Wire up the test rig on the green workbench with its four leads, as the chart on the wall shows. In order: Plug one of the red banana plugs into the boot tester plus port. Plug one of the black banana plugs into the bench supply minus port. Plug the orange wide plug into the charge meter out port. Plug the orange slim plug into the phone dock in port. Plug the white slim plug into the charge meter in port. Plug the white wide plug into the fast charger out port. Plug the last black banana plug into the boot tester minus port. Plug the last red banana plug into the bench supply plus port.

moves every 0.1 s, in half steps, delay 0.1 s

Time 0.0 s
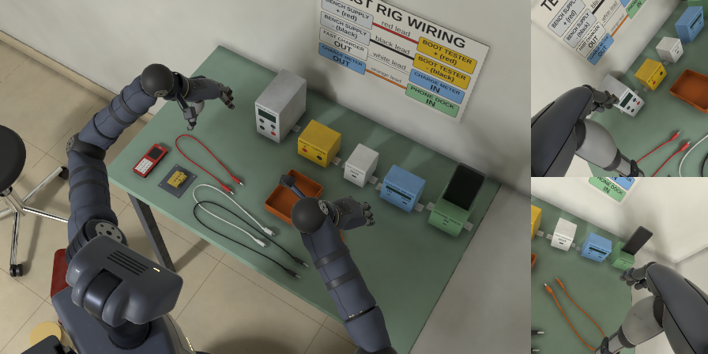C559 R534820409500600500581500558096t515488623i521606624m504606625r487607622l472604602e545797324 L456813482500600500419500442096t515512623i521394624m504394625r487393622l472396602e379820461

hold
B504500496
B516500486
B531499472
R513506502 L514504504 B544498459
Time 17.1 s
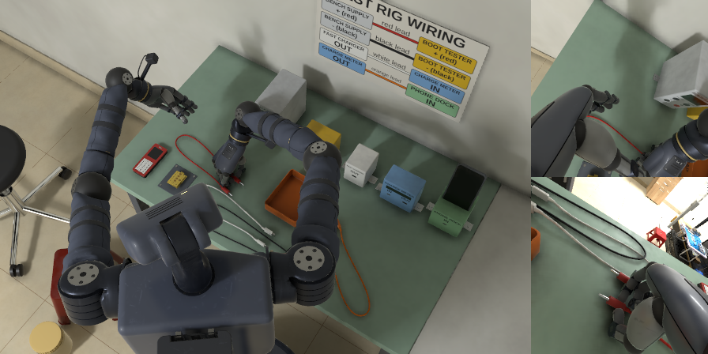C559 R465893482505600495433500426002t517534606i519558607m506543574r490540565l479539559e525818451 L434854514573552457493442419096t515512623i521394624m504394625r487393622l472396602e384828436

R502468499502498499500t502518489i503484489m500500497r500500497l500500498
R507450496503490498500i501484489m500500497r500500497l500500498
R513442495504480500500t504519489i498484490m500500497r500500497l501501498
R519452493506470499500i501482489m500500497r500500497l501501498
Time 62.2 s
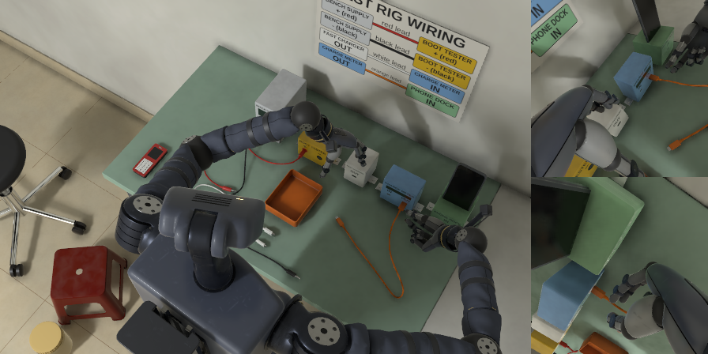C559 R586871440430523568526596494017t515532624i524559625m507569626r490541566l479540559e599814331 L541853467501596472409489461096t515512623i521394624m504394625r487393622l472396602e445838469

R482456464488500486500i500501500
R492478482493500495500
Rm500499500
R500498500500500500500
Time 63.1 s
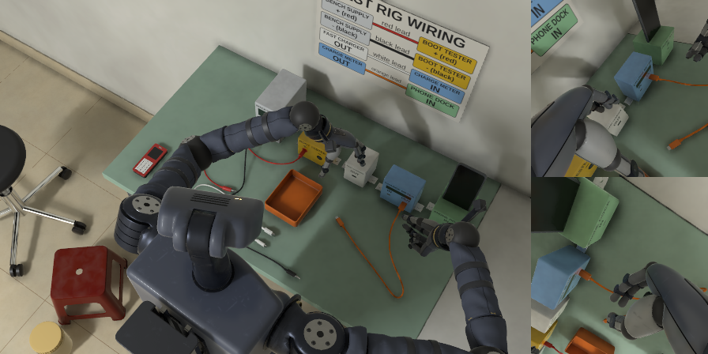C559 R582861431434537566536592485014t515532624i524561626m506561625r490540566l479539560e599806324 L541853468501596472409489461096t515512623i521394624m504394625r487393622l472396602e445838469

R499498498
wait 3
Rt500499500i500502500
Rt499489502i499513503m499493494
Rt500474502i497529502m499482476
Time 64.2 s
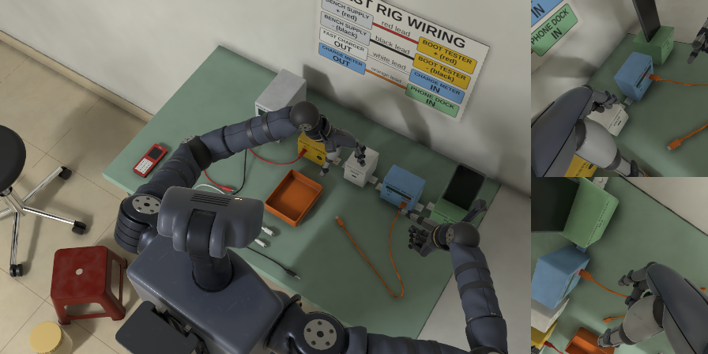C559 R582861431434537566536592485059t515497626i519600626m505542587r490540566l479539560e599806324 L540853468501596472409489460096t515512623i521394624m504394625r487393622l472396602e445838469

Rt500497499i498502499
Rm500500498
hold
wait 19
R494502501497494495500t500513501i500492501e502506511
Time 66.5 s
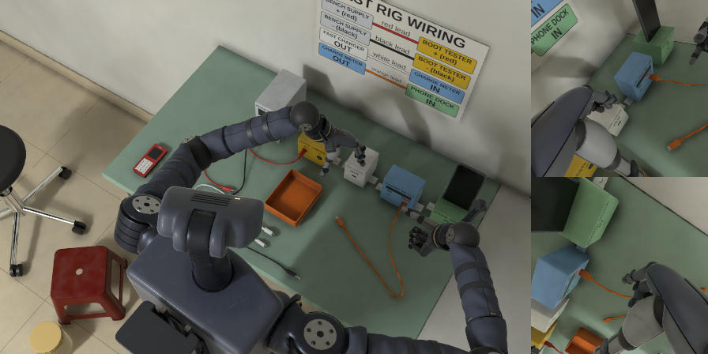C559 R582861431434537566536592485071t515488623i515604624m506544575r490540566l479539560e599806324 L540853468501596472409489461096t515512623i521394624m504394625r487393622l472396602e445838469

R486502504494488490500t500516500i500488501
R478502506490482483500t500515497i500489500
R473502509490478478500t500511492i500494499
R470506508489476476500t500512484i500492489
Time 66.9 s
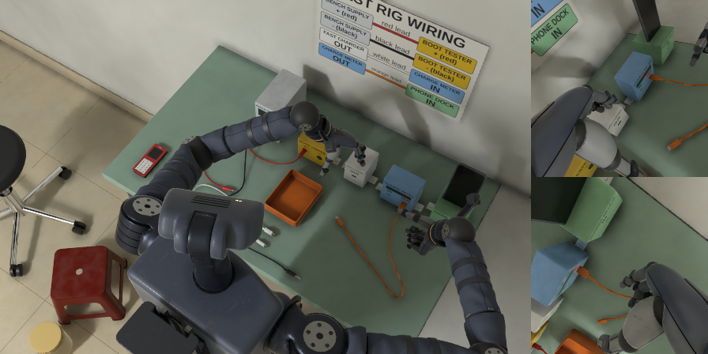C559 R579861432432544559544589484049t516503623i515591626m506544575r490540566l479539560e600806327 L541853468501596472409489460096t515512623i521394624m504394625r487393622l472396602e445838470

R470504508486476476500t500510486i500488483
R470504508486476476500t501511490i501490483
R470504508489474476500t501510496i501491491
R467508507489474476500t501511499i501490498
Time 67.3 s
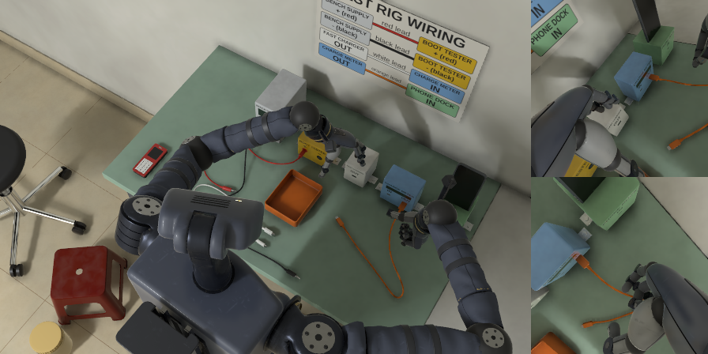C559 R573863433432561541561578486029t516517607i516578610m506544575r490540566l479539560e600804337 L541853468501596472409489460096t515512623i521394624m504394625r487393622l472396602e445838470

R467508507489476474500t500503500i501489500
R467508507491476473500i501495500
R467508507492476474500t500499500i500498499
R465510507493476476500t500505498i501492497m500500498r500501498l500501498
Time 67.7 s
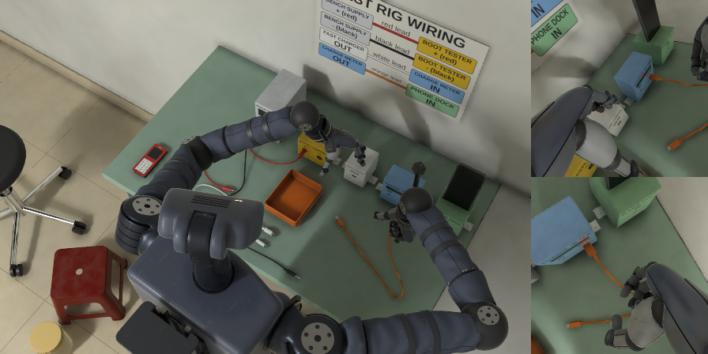C559 R566865434439575524577564494016t517525607i517567608m506544574r490540566l479539560e599802347 L540853468501596472409489461096t515512623i521394624m504394625r487393622l472396602e445838470

R465512507495476475500t500503500i500498500m500500499r500501500l501500500
R466512506496476472500t500504499i500496499
R466514506497474471500t501510497i501492497m500500498r500500498l500500498
R465516507500474472500t501500501i500502501m500500501r500499500l500500501
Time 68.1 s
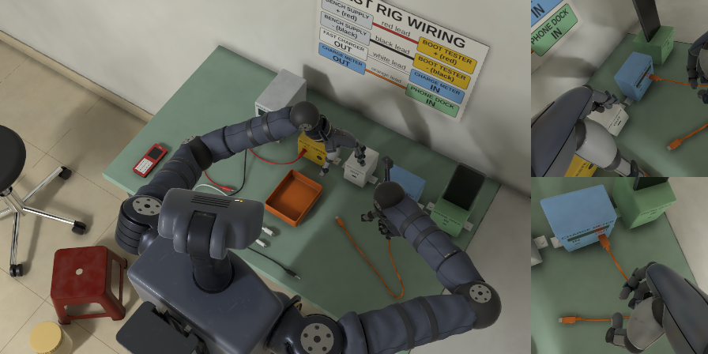C559 R559868434451587511587548506011t517528606i518564607m506543573r490541566l479539559e597800357 L541853468501596472409489461096t515512623i521394624m504394625r487393622l472396602e445838470

R464516505501476474500l500500501
R465516504503476473500t500495502r500500502
R465518504504476475500
R465520504504476475500e479498547
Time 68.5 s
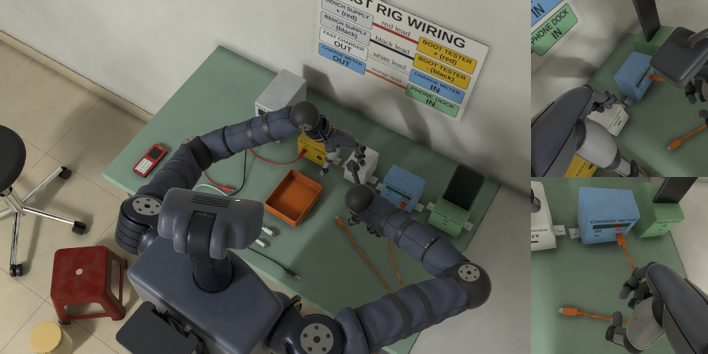C559 R552872435469595504593530523011t518529607i518565608m506543574r490540566l479539560e593800366 L540853468501596472409489461096t515512623i521394624m504394625r487393622l472396602e445838470

R465520504503476473500e476496551
R467518503503476473500
R468518505504476475500
R473516502502480480500
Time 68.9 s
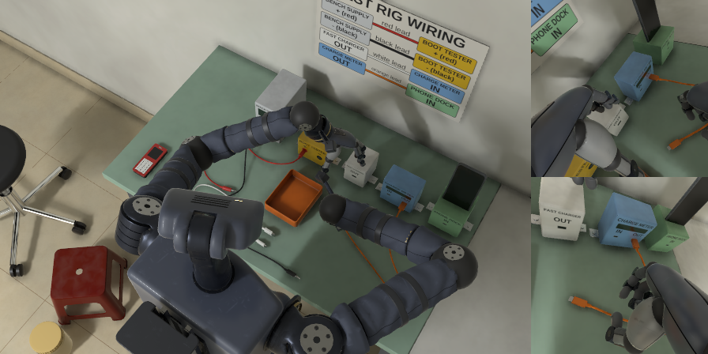C559 R546876436487599502591511541011t518528607i518566608m506543574r490540566l479539560e588800376 L540853468501596472409489461096t515512623i521394624m504394625r487393622l472396602e445838470

R482510501504486486500
R491504501
R497502499501498497500
hold
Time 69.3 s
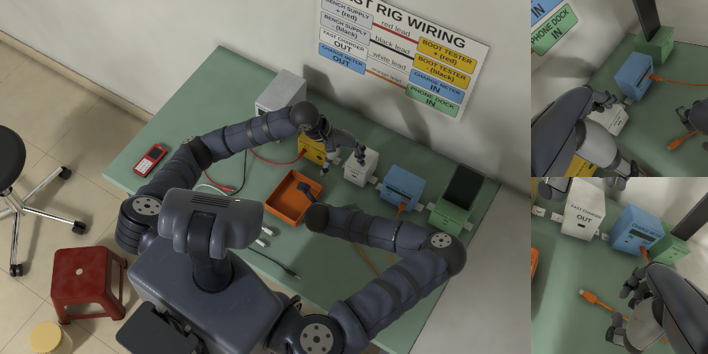C559 R542879437498600503586500550011t518528607i518566608m506543574r490540566l479539560e585801382 L540853468501596472409489461096t515512623i521394624m504394625r487393622l472396602e445838470

hold
R500512512
R498524524
R497538534
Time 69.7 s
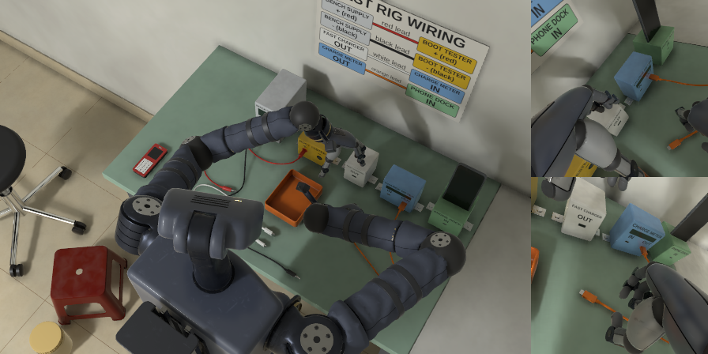C559 R542880437498600503586500551011t518528607i518566608m506543574r490540566l479539560e584801383 L540853468501596472409489461096t515512623i521394624m504394625r487393622l472396602e445838470

R498544536
R499544526500500500500
R499538514
R500530504500500500500
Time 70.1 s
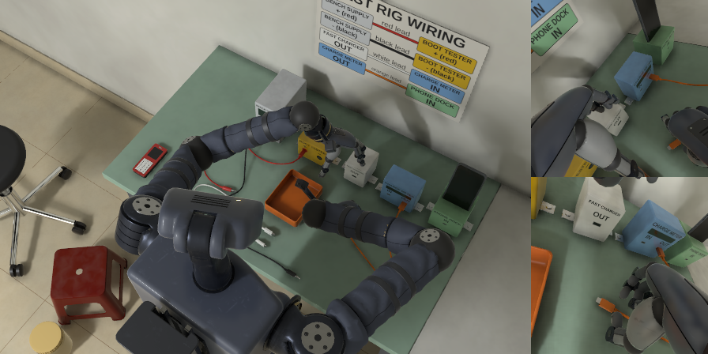C559 R542888444498600503586500551011t518528607i518566608m506543574r490540566l479539560e580807387 L540853468501596472409489460096t515512623i521394624m504394625r487393622l472396602e445838470

R500524500
R499514498
R499506498
Rt500504500i500496500
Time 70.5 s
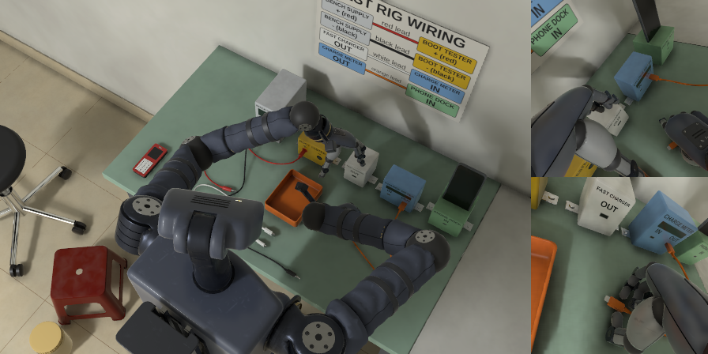C559 R542893445498600503586500550011t517528606i518565607m506543574r490540566l479539560e579810388 L540853468501596472409489460096t515512623i521394624m504394625r487393622l472396602e445838470

Rt500505500
Ri500496500
Ri500496501
Ri500496501
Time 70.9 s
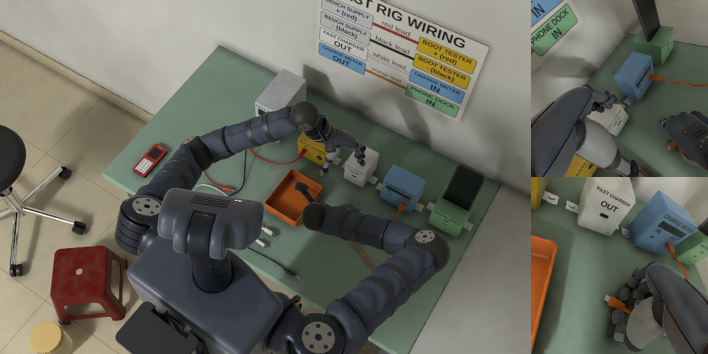C559 R542893445498600503586500550005t517532606i518562607m506543574r490540566l479539560e579810388 L540853468501596472409489460096t515512623i521394624m504394625r487393622l472396602e445838470

Rt500501501i500496501
Rt500502500i500496500
Rt500499500i500499500
Rt500502498i500498498m500500499r500500498l500500498
Rt501504497i501496497m500500497r500500497
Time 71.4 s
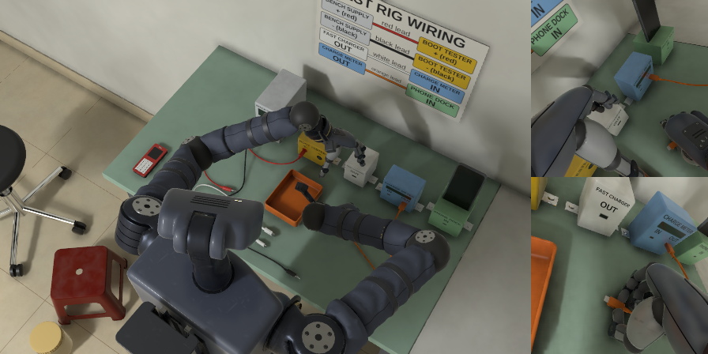C559 R542893445499600503586500550002t517534606i518559608m506543574r490540566l479539560e579810388 L540853468501596472409489460096t515512623i521394624m504394625r487393622l472396602e445838470

Ri501495498l501500497
Rt501505498m500500497r500500497
Rm500500497r500500497l501501497
Ri501495498m500500497
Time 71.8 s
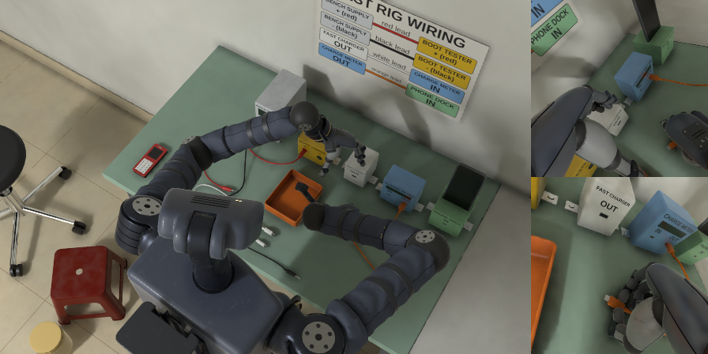C559 R542894445499600503586500550002t518534605i519558607m506544571r490540563l479539557e579810388 L540853468501596472409489460096t515512623i521394624m504394625r487393622l472396602e445838470

Rm500500497r500500497l500500498
R499500498t500507497i501493497m500500497l500500498
R499488498500502500500t501514493i502487493m500500497r499501498
R502468496500506500500t502520489i503482489r499501498l500501498
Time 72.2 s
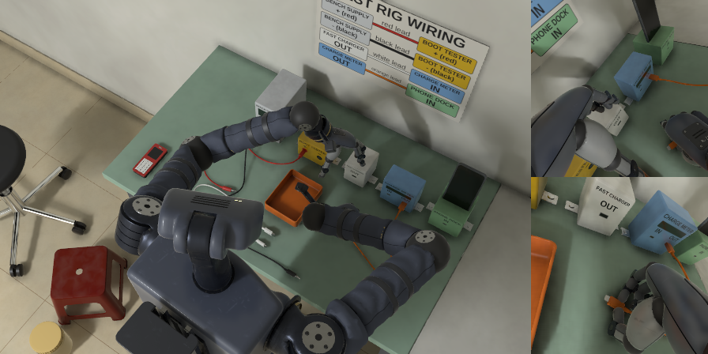C559 R542893445498600503586500550001t518534605i519558607m506544567r491540560l479540554e579810388 L540853468501596472409489460096t515512623i521394624m504394625r487393622l472396602e445838470

R510442490500514500500i503481488m500501498
R519424480500524500500t503520488i501481487m500501498r500501498l500501498
R538426469499532498500i503480486
R554438462499536498500t504520487l500501499
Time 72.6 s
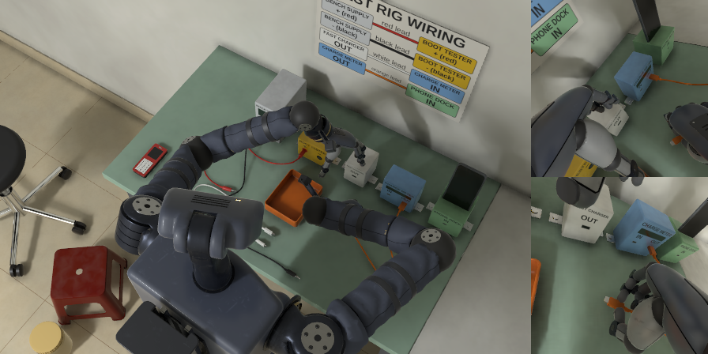C559 R544883443499600503591500541001t516535606i519558608m506544564r490541558l478541552e581804386 L540853468501596472409489460096t515512623i521394624m504394625r487393622l472396602e445838470

R564448459501538497500r500501499l500501499
R567456457501540497500
R568466458499540498500
R568478458499538498500
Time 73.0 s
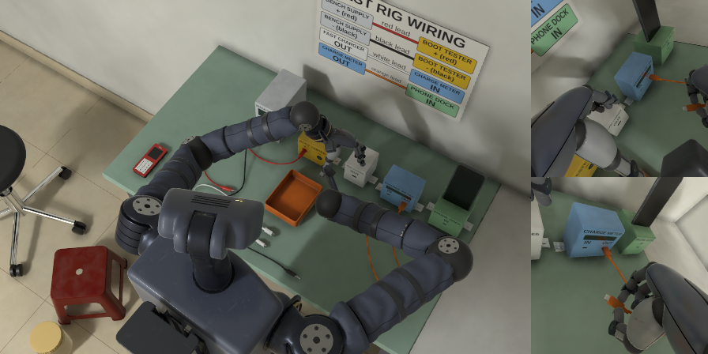C559 R557871434501600504599498515001t518535606i518558608m506545563r490542556l478542551e588798377 L541853468501596472409489461096t515512623i521394624m504394625r487393622l472396602e445838470

R572490461499538498500e519476461
R572502461499540498500e517476465
R575516461501540497500e515496466
R575530461499538498500e515516466
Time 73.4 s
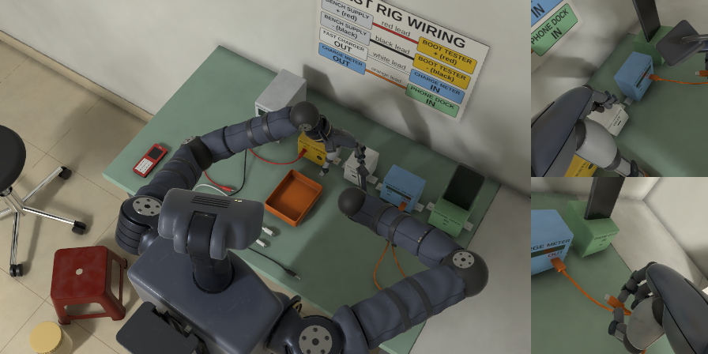C559 R572868425503600503599497485001t518535606i518558608m506545563r490542556l478542551e592794369 L540853468501596472409489460096t515512623i521394624m504394625r487393622l472396602e445838470

R576538463499538498500e515522466
R575540466498538497500e512522472
R560534472500530496500e509516479
R541524479501520497500
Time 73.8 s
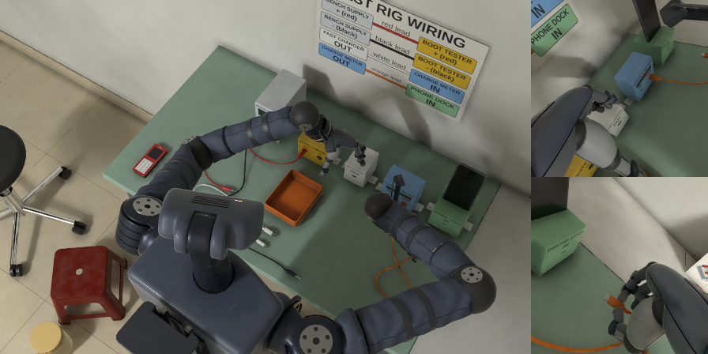C559 R589876417505600501591496458001t518535606i518558608m506545563r490542556l478542551e595798362 L541853468501596472409489460096t515512623i521394624m504394625r487393622l472396602e445838470

R522510490500510500500
R507504496500504500500
hold
hold
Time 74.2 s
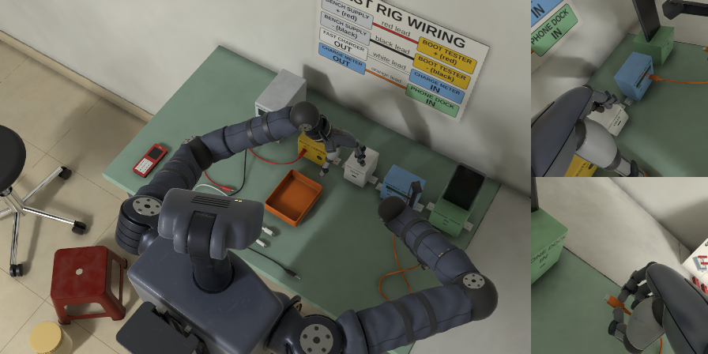C559 R594879415506600501586495449001t518535606i518558608m506545563r490542556l478542551e596800359 L541853468501596472409489461096t515512623i521394624m504394625r487393622l472396602e445838470

R510504517498498497500
R523512535497494495500
R532518551497492495500
R535518556498492492500
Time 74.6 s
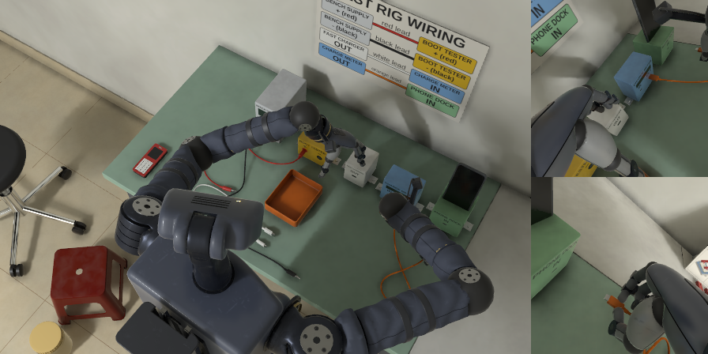C559 R598881419508600500587493452001t518535606i518558608m506545563r490542556l478542551e595801363 L540853467501596472409489460096t515512623i521394624m504394625r487393622l472396602e445838470

R534516554498494492500
R531512549499494494500
R525506539
R518502527
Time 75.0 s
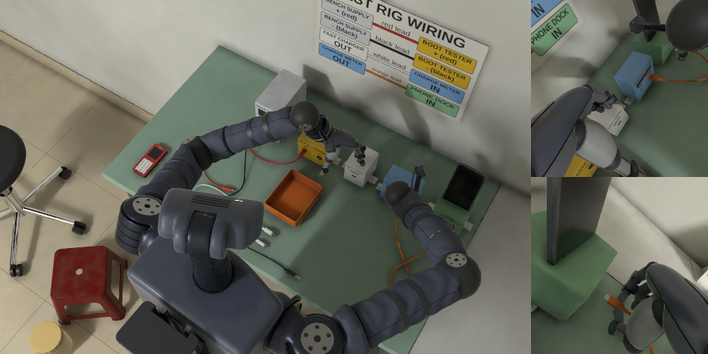C559 R605884431513599498589488456001t518535606i518558608m506545563r490542556l478542551e591803372 L540853468501596472409489460096t515512623i521394624m504394625r487393622l472396602e445838470

R508500514
hold
hold
hold
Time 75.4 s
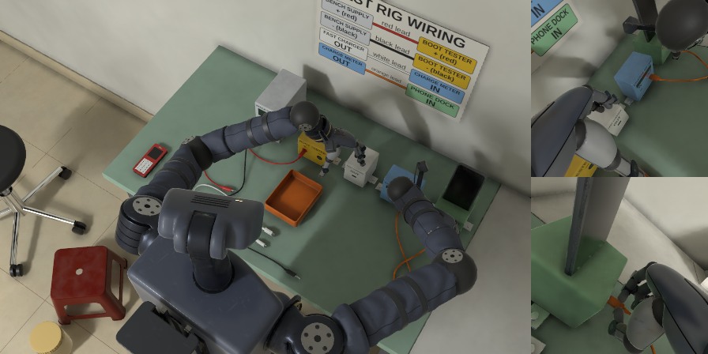C559 R606884433513599499589488456001t518535606i518558608m506545563r490542556l478542551e589804374 L540853468501596472409489460096t515512623i521394624m504394625r487393622l472396602e445838470

hold
R501500502
R502500503
R503500505
hold
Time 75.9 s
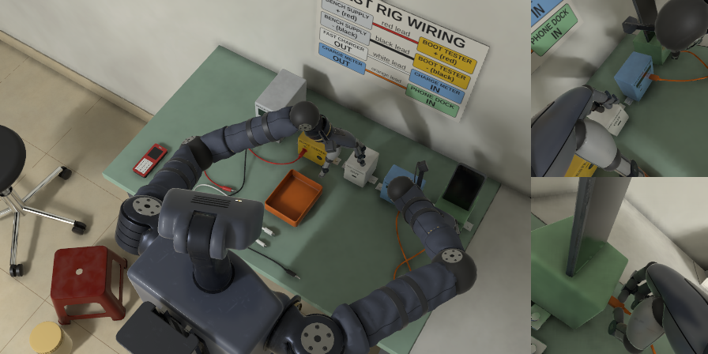C559 R607884434513599499589488456001t518535606i518558608m506545563r490542556l478542551e589804374 L540853468501596472409489460096t515512623i521394624m504394625r487393622l472396602e445838470

R502498503
R503498505
R503500505
R504500507502502499500
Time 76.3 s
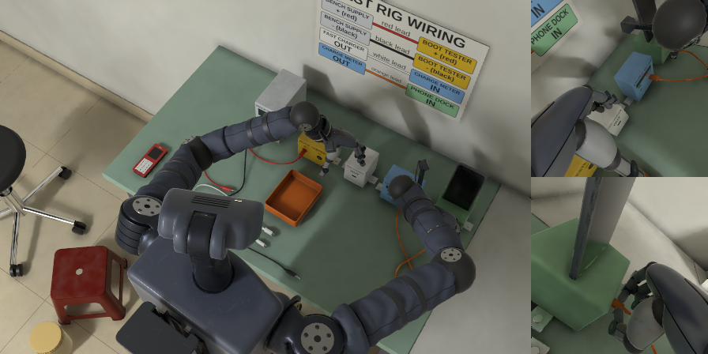C559 R607884434513599499589488456001t518535606i518558608m506545563r490542556l478542551e589804375 L540853467501596472409489461096t515512623i521394624m504394625r487393622l472396602e445838470

R504498507
R505498509
R506500510
R505500513
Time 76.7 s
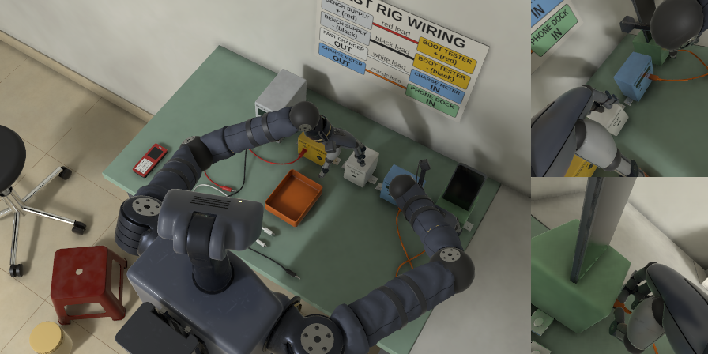C559 R608884435513599499588488455001t516535606i518558608m506545563r490542556l478542551e589805375 L540853467501596472409489461096t515512623i521394624m504394625r487393622l472396602e445838470

R507498517
R507498517
R506498518500498500500
R506498518
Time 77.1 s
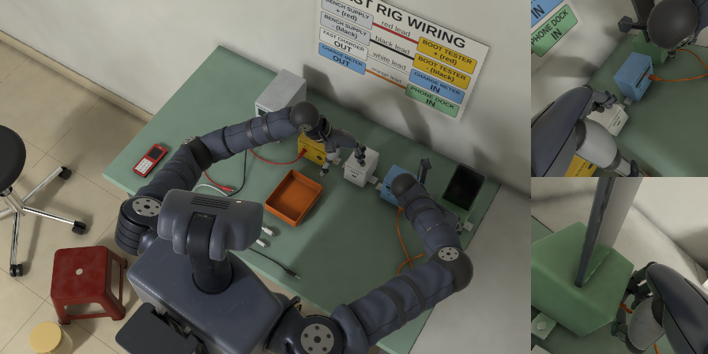C559 R609884436513599499588488455001t514536606i518558609m506545563r490542556l478542551e588805376 L540852467501596472409489461096t515512623i521394624m504394625r487393622l472396602e445838470

R505498516
hold
hold
hold
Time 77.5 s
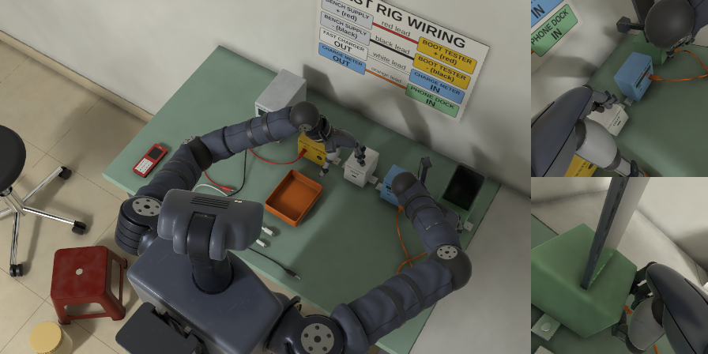C559 R609885437513599499589487455001t514536606i518558609m506545563r490542556l478542551e588805377 L540853467501596472409489460096t515512623i521394624m504394625r487393622l472396602e445838470

Rt507519488i505479484m500501499r500501500
hold
R500496512498500497500
R498494513497500495500
R496494514497498495500
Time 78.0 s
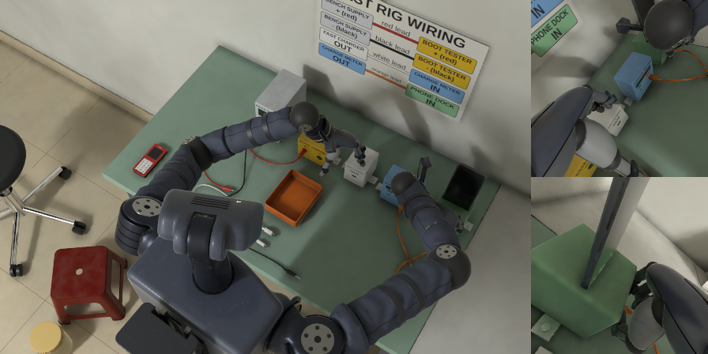C559 R609885437515599498588486455001t514536606i518558609m506546563r490543556l478542551e587806378 L540852467501596472409489460096t515512623i521394624m504394625r487393622l472396602e445838470

R495492515497498495500
hold
R497494515
R500496516
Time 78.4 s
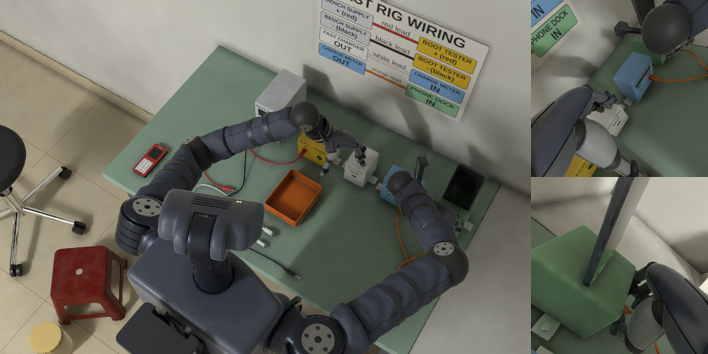C559 R609884437517598496588483455001t516536606i518559609m506546563r490543556l478542551e586806379 L541852467501596472409489461096t515512623i521394624m504394625r487393622l472396602e445838470

hold
R500498516
hold
R500498516
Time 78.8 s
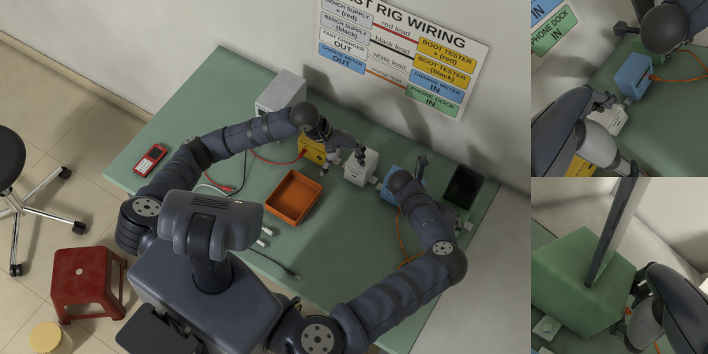C559 R609884437517598496588483455001t516536606i518559609m506546563r490543556l478542551e586806380 L540852467501596472409489461096t515512623i521394624m504394625r487393622l472396602e445838470

Rt506519489
hold
hold
R500498512
R500498507
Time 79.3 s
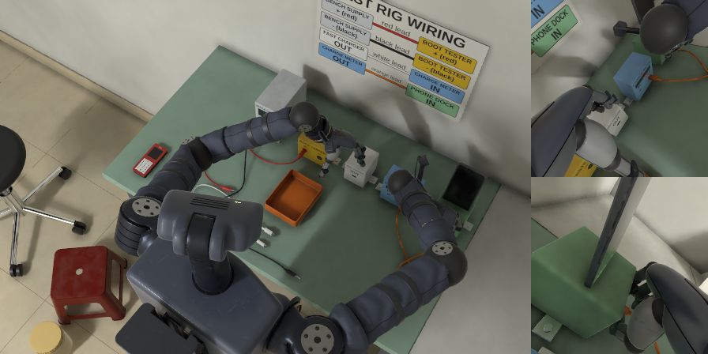C559 R609884437517598496588483455001t516536606i518559609m506546563r490543556l478542551e586806380 L540852467501596472409489461096t515512623i521394624m504394625r487393622l472396602e445838470

R500500504499498498500
R500500500t504515492i504483488
Rt501505498i501494497
R500500500t500499500i500501500 L500500500
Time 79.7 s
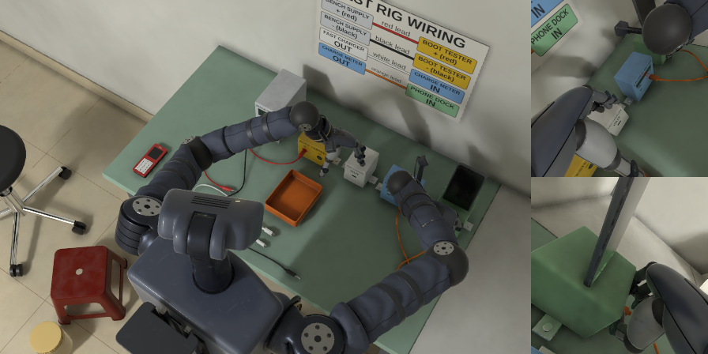C559 R609884437518598496588482456001t517536606i518559609m506546563r490543556l478542551e586805379 L540853468501596472409489460096t515512623i521394624m504394625r487393622l472396602e445838470

Rt500498500i500502500 L502500499
R502500499500500500500t500496501i500504500
Rt500495501i500505500
Rt500496500i499506499m500499505r500498503l500498504
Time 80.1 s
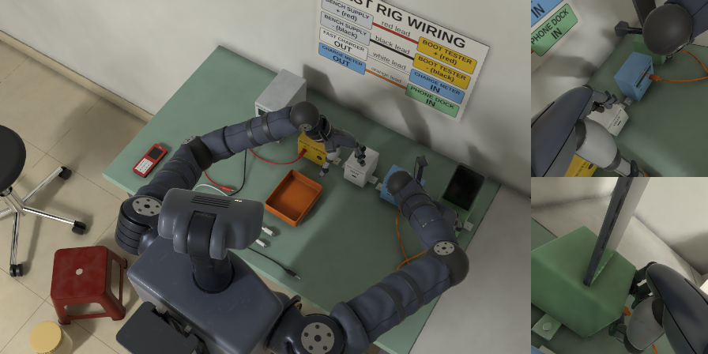C559 R609884437518598496588482456004t517534606i518561609m506546563r490543556l478542551e587805379 L541853467501596472409489460096t515512623i521394624m504394625r487393622l472396602e445838469

Ri499505499m500499506r500497504l500499503
Ri499503499m500500506r500498506l501498506
R499500503i500500499m500500506l500500503
Rm500499505l500500503
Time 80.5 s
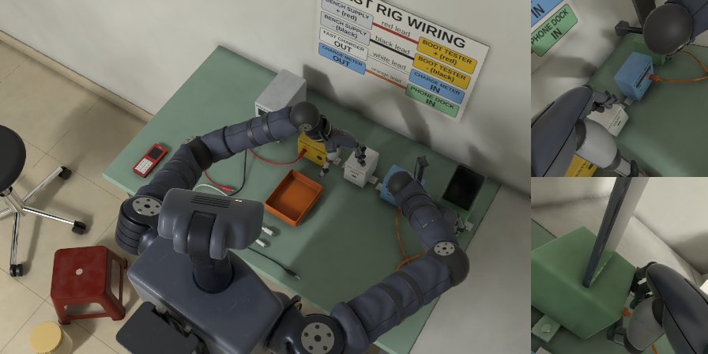C559 R609884437518598496588482456011t517530606i517567608m506545568r490540560l478540555e587805379 L541853467501596472409489460096t515512623i521394624m504394625r487393622l472396602e445838469

Ri500498500m500499504r500500502l500500502 L498500501
Rt500499500r500500502
Rr500500502
R497500499i500498500m500500501r500500502l501500501
R494500494501504506500
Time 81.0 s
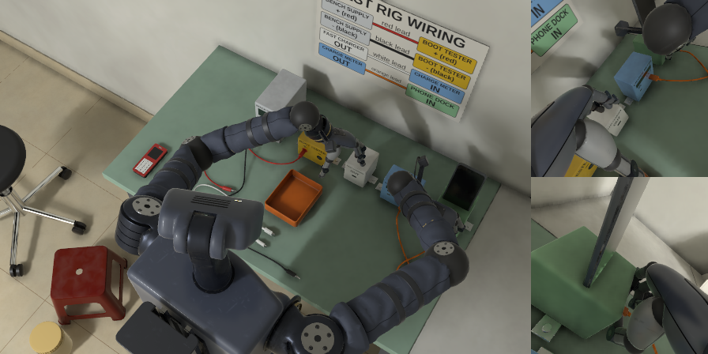C559 R609884437518598496588482456010t517529606i517565608m506544574r490540564l478540558e586805379 L541853467501596472409489461096t515512623i521394624m504394625r487393622l472396602e445838470

R493502488505508513500i500499500
R491502484506510515500l500499501
R490504483508508514500i500501500
R490504483508508514500
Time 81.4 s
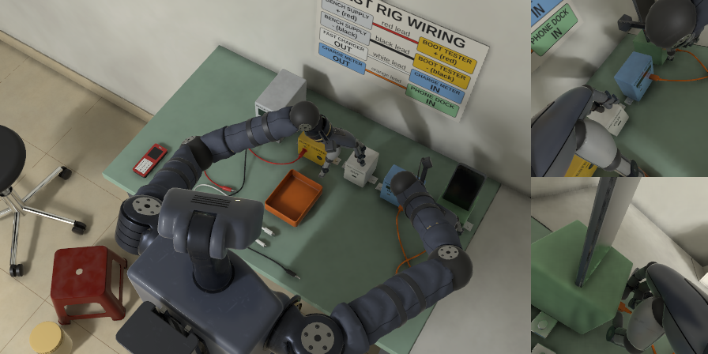C559 R608884435511599499587490451010t517529606i518564608m506543574r490540566l479540559e588805376 L541853468501596472409489461096t515512623i521394624m504394625r487393622l472396602e445838470

R489502485506510515500
hold
R498500497
hold
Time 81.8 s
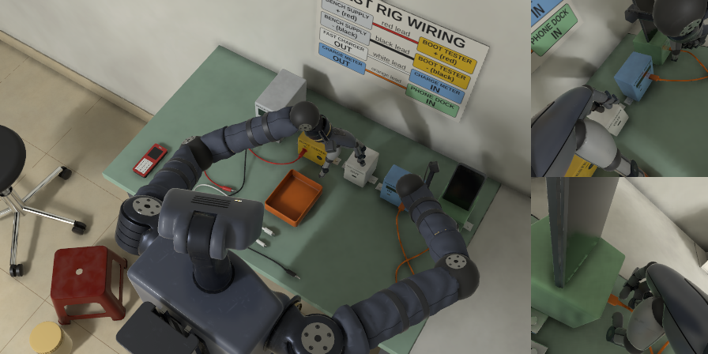C559 R605885433502600503584500446011t517529606i518565608m506544574r490540566l479539560e591805372 L541853468501596472409489460096t515512623i521394624m504394625r487393622l472396602e445838470

hold
R501502502t501504500i501496500
Rt501505500i501495500
R500502500i500495500
Ri500495500
